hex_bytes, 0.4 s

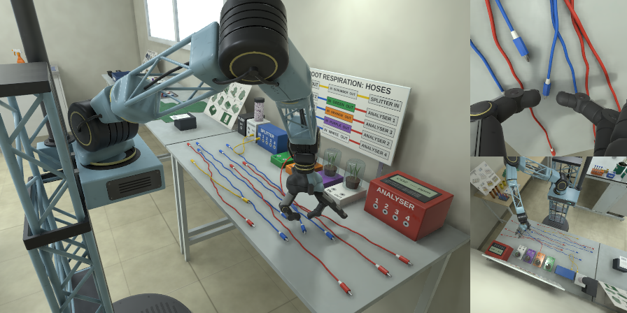R 232 617 810, 7 99 -8, 99 -6 12, 22, tips 0 -24 158, 30 125 157, 0 22 160, -30 125 157. Base. Camera 659, 0 43 90, 100 0 0

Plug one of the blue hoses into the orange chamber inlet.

82780184C8087FB85CDAA800800800800800800800800800800800800800800800
